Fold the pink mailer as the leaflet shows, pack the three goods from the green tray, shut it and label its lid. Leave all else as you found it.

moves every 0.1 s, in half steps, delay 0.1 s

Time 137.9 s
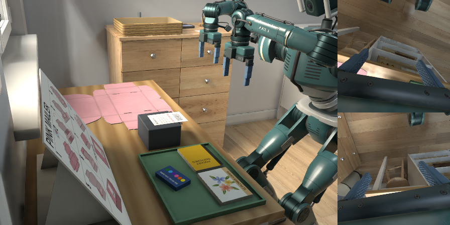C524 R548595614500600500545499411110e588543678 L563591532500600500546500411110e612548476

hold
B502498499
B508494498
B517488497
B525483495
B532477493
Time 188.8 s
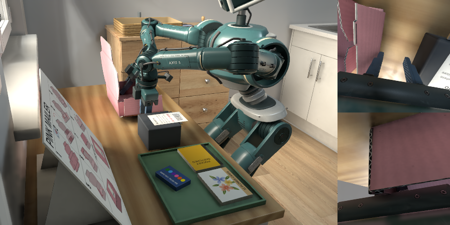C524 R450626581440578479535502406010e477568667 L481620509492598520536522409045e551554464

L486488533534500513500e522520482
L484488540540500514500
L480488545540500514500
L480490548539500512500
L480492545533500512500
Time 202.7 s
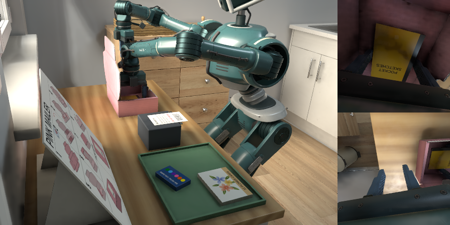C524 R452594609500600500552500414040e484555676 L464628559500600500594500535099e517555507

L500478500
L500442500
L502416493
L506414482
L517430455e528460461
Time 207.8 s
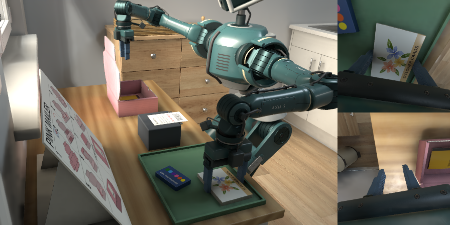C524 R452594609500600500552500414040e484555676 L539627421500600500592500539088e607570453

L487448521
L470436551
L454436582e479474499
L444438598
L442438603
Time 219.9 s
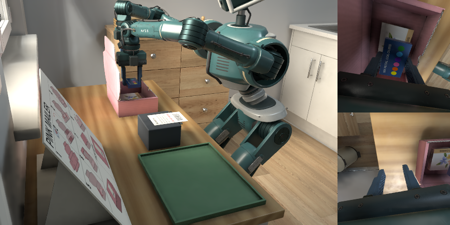C524 R452594609500600500552500415040e484555676 L465607558500600500594500535051e520545507

L497512500
L497530500
L499556498
L500572500e490526500
L500560500
L501534502
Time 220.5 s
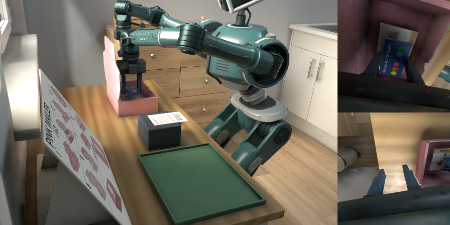C524 R452594609500600500552500414040e484555676 L464619558500600500594500535051e518550507

L500514500
hold
hold
hold
R500500500500500500460 L500500500500500500510
hold
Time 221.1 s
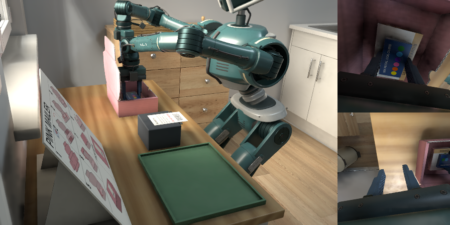C524 R452594609500600500552500414040e485555676 L464622558500600500594500535051e518551507

hold
hold
hold
hold
hold
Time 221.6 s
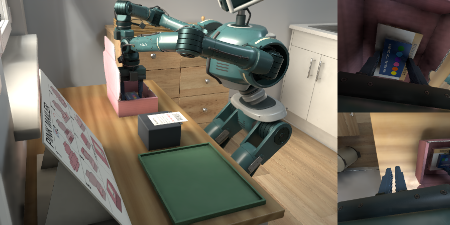C524 R452594609500600500552500414000e484555676 L464622558500600500594500535061e518552507

hold
R498480488498502501500 L500482500
R497448468498510504500e491468471 L500450500
R496420451498516504500e488450451 L505430488500504500500
R495410444498518504500 L516434469500512500500
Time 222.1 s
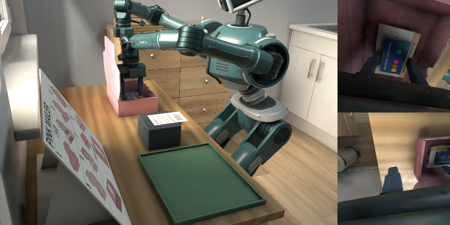C524 R452587605498600499548500412000e483550671 L464615558500600500594500535061e519547506

R493414438498516504500 L524450444500524500500
R491424432498516504500e498440432 L533464421500534500500
R487432425498512504500e503440425 L538474408500540500500
R485442419497506505500e499454418 L536478408500544500500
R480454413497502505500e496466407 L529480413503550500500
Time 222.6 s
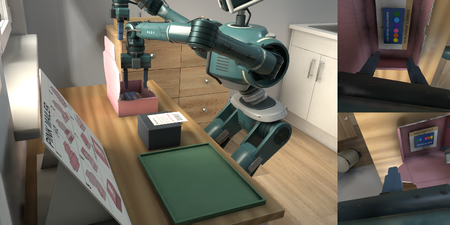C524 R449566587495600498536500407000e482536651 L472604540499600500600501508061e530543488

R476462405498500504500 L523480418504554502500
R477468407499500506500 L517480423505556503500
R477474410499500506500 L514480423504558505500e544508450
R479488424498500504500 L514480426504558505500
R483506442 L514480426505560503500
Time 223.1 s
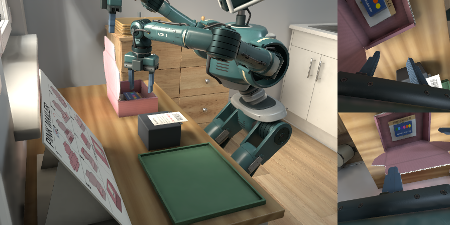C524 R444557563491600497535501406000e483532624 L478599519497600505591505459061e543546472

R488512466 L511486441504548502500
R494508487 L505494472
hold
L498498501500500500500
hold
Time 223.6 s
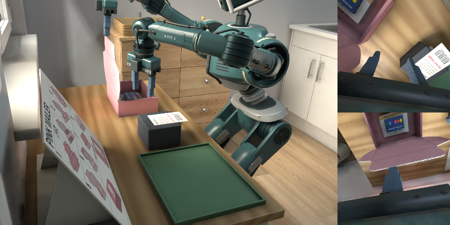C524 R442559557491599497535500406000e484533619 L480596509497600508577507437061e547548468

L500500500
R501508502 L500500500500502500460
R504520502 L499496498501508502460
R511528504 L497492497503512503460
R522522508 L496490495504512505460
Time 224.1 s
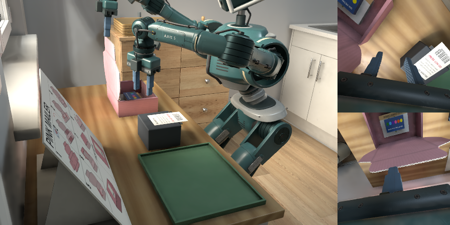C524 R443561557490599497535500406000e482534622 L479596509497600509574509434041e547548468

R530522511 L496492495504512505463
R534528513e495500541 L495494497503512503500
R533536512 L493494498503512503500
R533544512 L495492497503514503500
R526556510 L493494495503514503500
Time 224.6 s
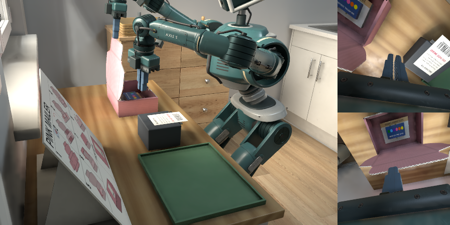C524 R452562561489599495535499406000e482532632 L479593508494599512566513426000e548549467

R519566507 L493494495504512502500
R515562506 L493494495504512502500
R511548504 L496490495504512505500
R504544502 L496490495504512505500
R496546498 L496492495503512503500
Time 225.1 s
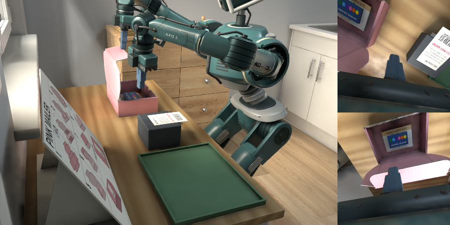C524 R457575563490599496535500406000e479538637 L478591507492598517556518419000e549550466

R492540496e496510501 L496494495503512503500
R488534495 L497492497503512503500
R496522498 L496492495503512503500e503496500
R515508506 L495492497504512505500
R534494513 L496492498504514505500
